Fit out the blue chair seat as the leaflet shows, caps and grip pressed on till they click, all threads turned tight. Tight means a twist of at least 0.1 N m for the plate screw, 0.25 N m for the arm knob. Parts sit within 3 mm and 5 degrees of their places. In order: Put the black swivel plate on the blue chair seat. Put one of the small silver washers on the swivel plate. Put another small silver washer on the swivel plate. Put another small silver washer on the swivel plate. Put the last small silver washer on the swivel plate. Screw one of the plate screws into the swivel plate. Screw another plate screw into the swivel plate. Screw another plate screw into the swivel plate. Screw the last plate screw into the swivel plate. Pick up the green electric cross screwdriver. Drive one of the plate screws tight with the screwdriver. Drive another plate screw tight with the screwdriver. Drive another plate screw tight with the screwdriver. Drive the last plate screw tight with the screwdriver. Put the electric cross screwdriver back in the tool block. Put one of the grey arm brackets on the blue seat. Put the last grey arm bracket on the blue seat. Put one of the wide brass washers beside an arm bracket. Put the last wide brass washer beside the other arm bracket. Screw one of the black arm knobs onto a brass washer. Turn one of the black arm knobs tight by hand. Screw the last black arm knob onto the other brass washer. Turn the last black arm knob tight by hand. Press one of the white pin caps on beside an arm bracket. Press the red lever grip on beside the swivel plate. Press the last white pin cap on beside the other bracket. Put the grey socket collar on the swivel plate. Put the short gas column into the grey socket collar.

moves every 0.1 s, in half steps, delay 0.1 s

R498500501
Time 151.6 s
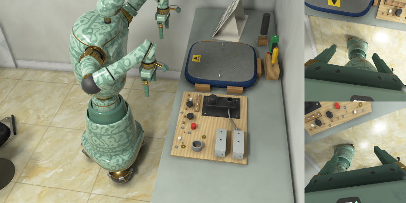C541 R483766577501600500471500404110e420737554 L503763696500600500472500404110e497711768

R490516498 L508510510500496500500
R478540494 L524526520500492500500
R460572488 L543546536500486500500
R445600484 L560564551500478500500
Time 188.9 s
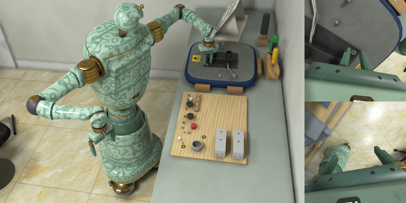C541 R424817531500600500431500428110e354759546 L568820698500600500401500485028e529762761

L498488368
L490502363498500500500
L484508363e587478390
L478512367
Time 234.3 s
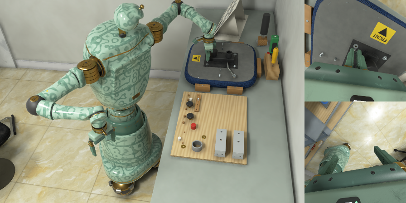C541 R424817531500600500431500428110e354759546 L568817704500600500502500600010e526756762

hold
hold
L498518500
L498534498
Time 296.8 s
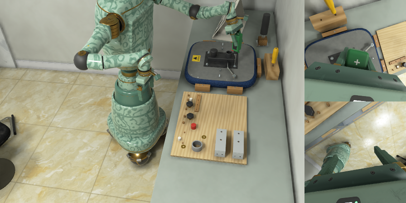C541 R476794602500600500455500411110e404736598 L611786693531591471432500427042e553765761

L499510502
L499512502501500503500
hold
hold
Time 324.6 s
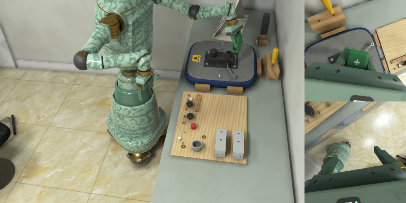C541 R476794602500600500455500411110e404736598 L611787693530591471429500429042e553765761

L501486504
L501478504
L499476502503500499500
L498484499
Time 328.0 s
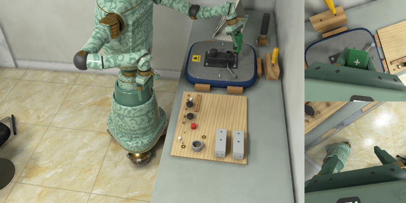C541 R476794602500600500455500411110e404736598 L612786693530591472431501428042e554765761

L502510501
hold
hold
L499512502
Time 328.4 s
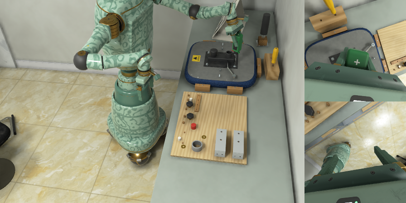C541 R476794602500600500455500411110e404736598 L612786693530591472431501428042e554764760

L499512502500502500500
hold
L502512501
hold
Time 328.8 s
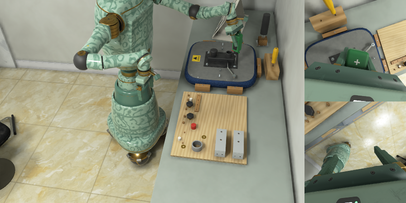C541 R476794602500600500455500411110e404736598 L612786693530591472430501428042e554765761

hold
hold
hold
hold
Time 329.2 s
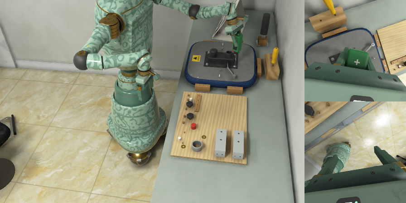C541 R476794602500600500455500411110e404736598 L612786693530591472430501428042e554765761

hold
hold
hold
hold
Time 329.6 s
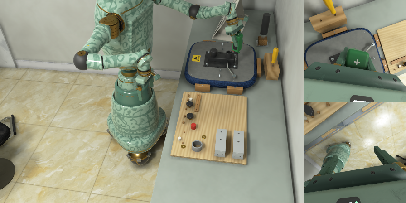C541 R476794602500600500455500411110e404736598 L612786693530591472430501428042e554765761

hold
hold
L500512500502502501500
hold
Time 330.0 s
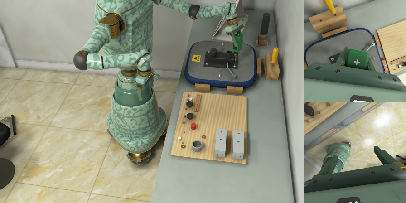C541 R476794602500600500455500411110e404736598 L612787693530591472430501428042e554765761

hold
hold
hold
hold
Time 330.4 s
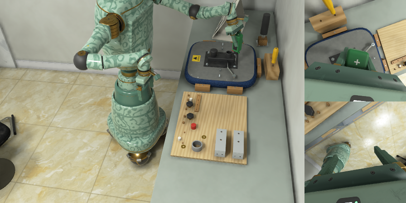C541 R476794602500600500455500411110e404736598 L612787693530591472430501429042e554764760

hold
hold
hold
hold
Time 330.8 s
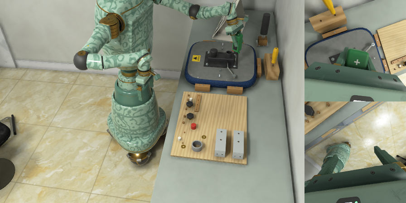C541 R476794602500600500455500411110e404736598 L612786693530591472430501429042e554764760

L501512503
hold
hold
hold
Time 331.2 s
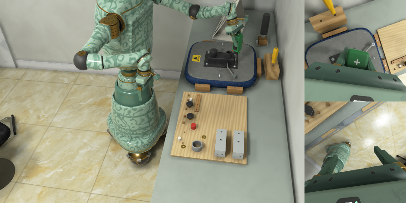C541 R476794602500600500455500411110e404736598 L612787694530591473430502429042e554765761

L498506499
hold
L498508499499502502500
L498510499
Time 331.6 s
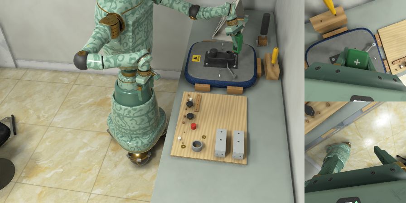C541 R476794602500600500455500411110e404736598 L612787694531591473430502429042e553765761

hold
hold
hold
L500512500
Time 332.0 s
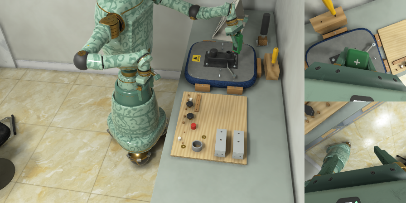C541 R476794602500600500455500411110e404736598 L612787693531591472429503429042e553765761

hold
hold
L497512501
hold
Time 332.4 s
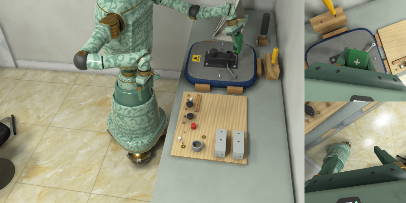C541 R476794602500600500455500411110e404736598 L612787693531591472429503429042e553765761

hold
hold
hold
hold
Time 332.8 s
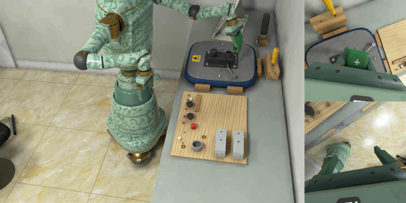C541 R476794602500600500455500411110e404736598 L612787694531591472429503429042e553765761

hold
hold
hold
hold
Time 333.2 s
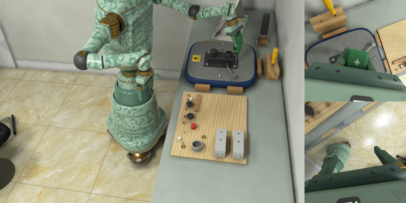C541 R476794602500600500455500411110e404736598 L612787694531591472429503429042e553765761

hold
L498510499
hold
hold
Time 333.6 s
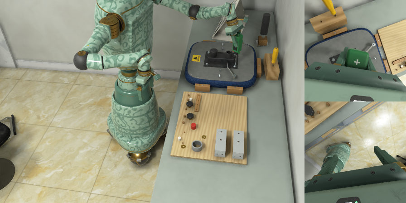C541 R476794602500600500455500411110e404736598 L612787694531591472429503429042e553765761

hold
hold
L500512500
hold
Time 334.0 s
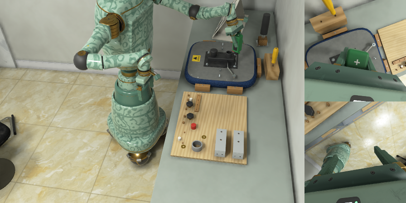C541 R476794602500600500455500411110e404736598 L612787693531591472429503429042e553765761

L499512502501502503500
hold
hold
hold
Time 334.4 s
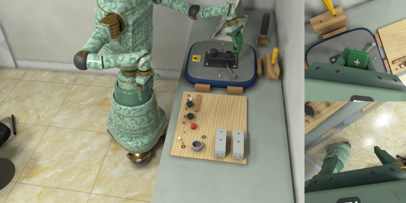C541 R476794602500600500455500411110e404736598 L612787694531591472429503430042e553765761

L498510499
hold
hold
hold
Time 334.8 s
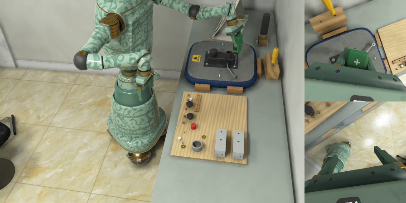C541 R476794602500600500455500411110e404736598 L612787693531591472429503430042e553765761

L499512502
hold
hold
hold
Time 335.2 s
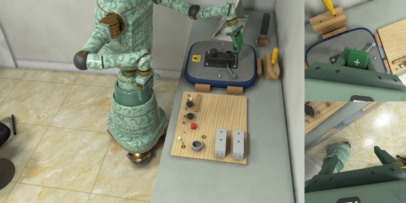C541 R476794602500600500455500411110e404736598 L612787694531591472429503430042e553765761

L500506500
L500500500
L500494500
L497484501
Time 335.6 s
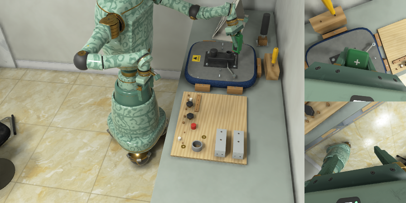C541 R476794602500600500455500411110e404736598 L612787693530591473429502430042e554765761

L497476501
L497476501
L498486499
L500492500
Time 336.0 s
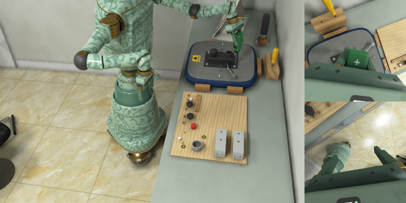C541 R476794602500600500455500411110e404736598 L612784694530591473429502430042e554763760

hold
hold
L497506501497500501500
L498512499496500505500
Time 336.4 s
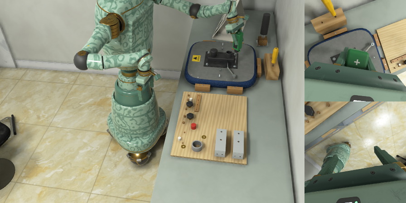C541 R476794602500600500455500411110e404736598 L612784693530591472429502430042e554763760

L498510499
L497502501497500501500
L497498501
hold
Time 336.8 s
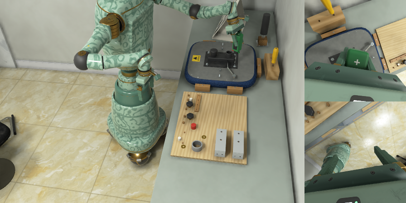C541 R476794602500600500455500411110e404736598 L612786693528591470429499430042e554764761

L499498502
L499504502
L499508502
L497510501
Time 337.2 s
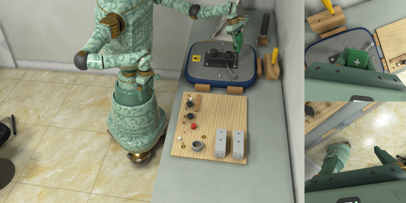C541 R476794602500600500455500411110e404736598 L612787693528591470429499430042e554764761

L499510502
L499510502
L501512503
hold
hold
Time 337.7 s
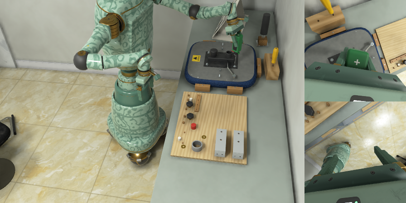C541 R476794602500600500455500411110e404736598 L612787693528591469428498430042e554765761

hold
L499512502504500501500
hold
hold
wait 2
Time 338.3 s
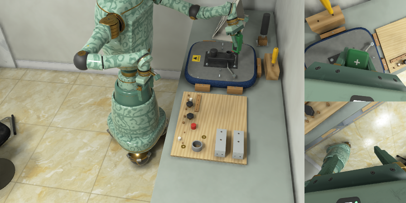C541 R476794602500600500455500411110e404736598 L612787693528591469428499431042e554765761

L501512503
hold
hold
hold
hold
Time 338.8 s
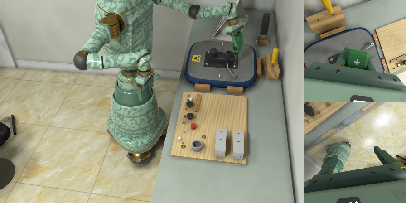C541 R476794602500600500455500411110e404736598 L612787693528591470429499430042e554765761

L499512502502502501500
L499510502
hold
L499512502
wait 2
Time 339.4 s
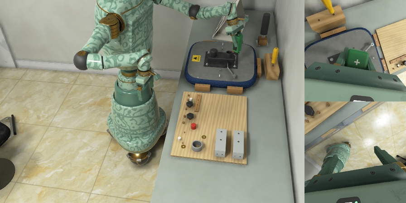C541 R476794602500600500455500411110e404736598 L612787693528591470429498429042e553765761

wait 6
L499510502504506499500
hold
L501512503
hold
hold
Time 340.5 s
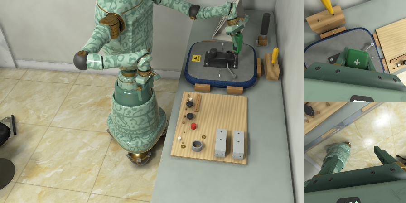C541 R476794602500600500455500411110e404736598 L612787693528591470429499430042e554765761

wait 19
L501512503504504499500
hold
hold
hold
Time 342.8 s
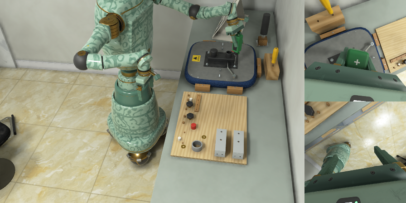C541 R476794602500600500455500411110e404736598 L612787693528591470428499431042e554765761

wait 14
L501512504
L501512504504504499500
hold
hold
hold
hold
hold
hold
hold
hold
hold
hold
hold
hold
L502508505504498499500
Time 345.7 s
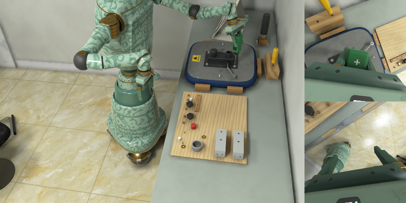C541 R476794602500600500455500411110e404736598 L612787693528591469427499432042e554765761

L502502505504496499500
L502494505504496499500
L501486504
L501478504503498497500
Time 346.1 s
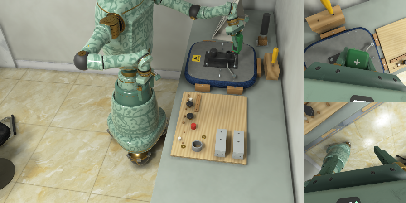C541 R476794602500600500455500411110e404736598 L612787693528591470429499430042e554764761

L499476504
L497486501
hold
hold
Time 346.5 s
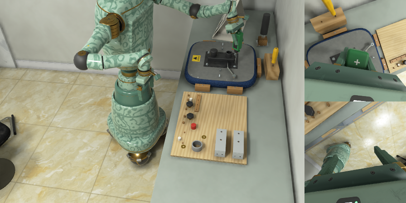C541 R476794602500600500455500411110e404736598 L612784694529591472429501429042e554763760

hold
L496506499
L496514499
L496512501
hold
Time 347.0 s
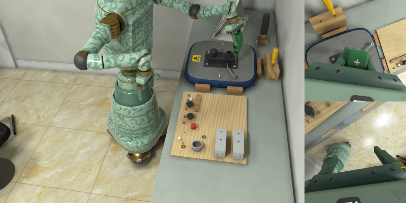C541 R476794602500600500455500411110e404736598 L612785693529591472429501429042e554764760

hold
hold
L500500500
L500506500
L497510501
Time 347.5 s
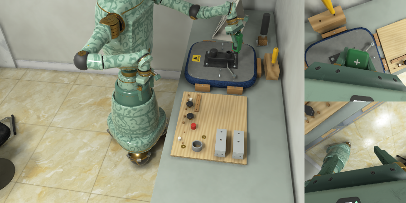C541 R476794602500600500455500411110e404736598 L612786693529591472429501429042e554765761

L497514501
L500514500502500501500
hold
hold
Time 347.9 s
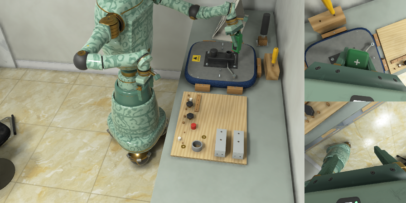C541 R476794602500600500455500411110e404736598 L611786693530591471429501429042e553765761

L501512503
hold
hold
hold
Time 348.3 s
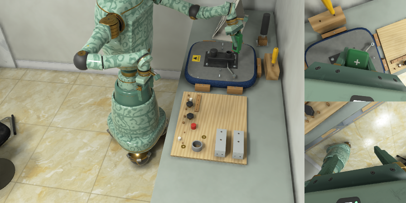C541 R476794602500600500455500411110e404736598 L611786693530591472429501429042e554765761

hold
hold
hold
hold
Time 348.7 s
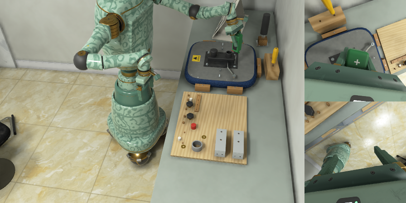C541 R476794602500600500455500411110e404736598 L612786693530591472429501429042e554765761

L499512502502502501500
hold
hold
hold
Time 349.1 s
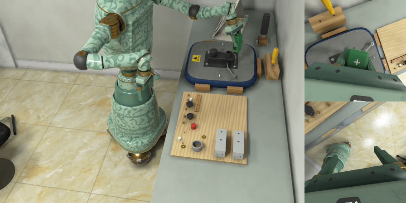C541 R476794602500600500455500411110e404736598 L611786693530591472429501430042e553765761

hold
L501514503
L501512503
hold
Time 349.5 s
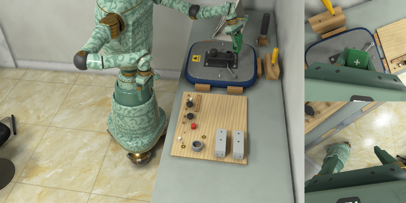C541 R476794602500600500455500411110e404736598 L611786693530591471429501430042e554765761

hold
hold
L499514502
hold
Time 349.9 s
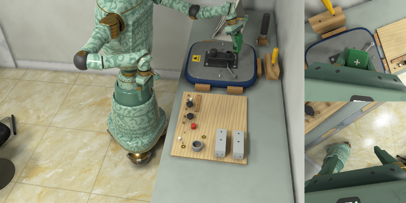C541 R476794602500600500455500411110e404736598 L611786693530591472429501430042e554765761

L501512503
hold
hold
hold
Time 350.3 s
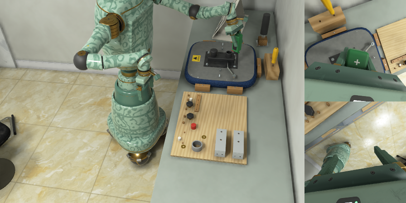C541 R476794602500600500455500411110e404736598 L611786693530591472429501430042e554765761

hold
L499512502502502501500
hold
hold
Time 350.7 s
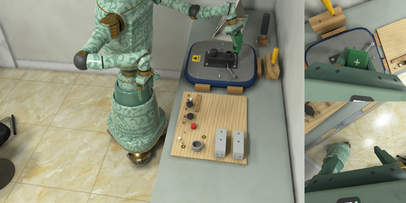C541 R476794602500600500455500411110e404736598 L611786693530591471428501430042e554765761

hold
hold
hold
hold
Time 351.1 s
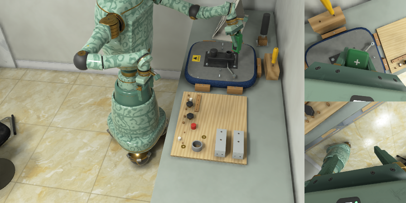C541 R476794602500600500455500411110e404736598 L611786693530591471428502431042e554765761

L501514503
hold
L501512503
hold
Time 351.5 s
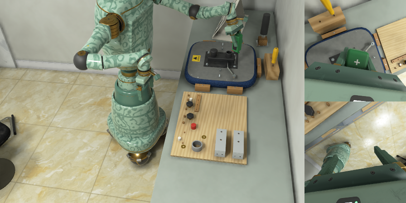C541 R476794602500600500455500411110e404736598 L611786693530591471428501431042e554765761

hold
hold
hold
hold
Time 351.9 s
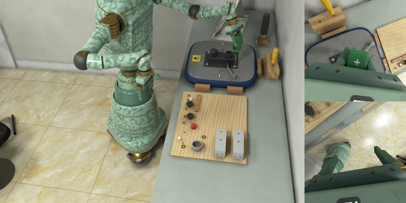C541 R476794602500600500455500411110e404736598 L611786693530591471428502431042e554765761

hold
hold
hold
L499512502502502501500
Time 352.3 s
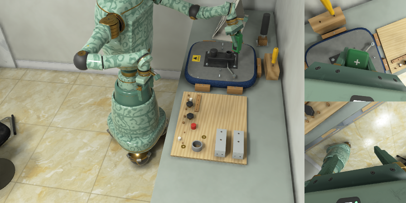C541 R476794602500600500455500411110e404736598 L612787693530591471428502431042e554765761

hold
hold
hold
hold
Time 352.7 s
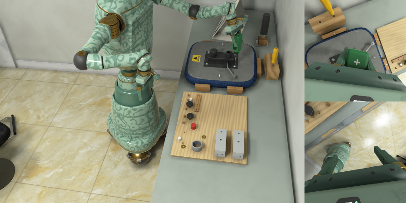C541 R476794602500600500455500411110e404736598 L611787693530591471428502431042e554765761

hold
hold
hold
hold
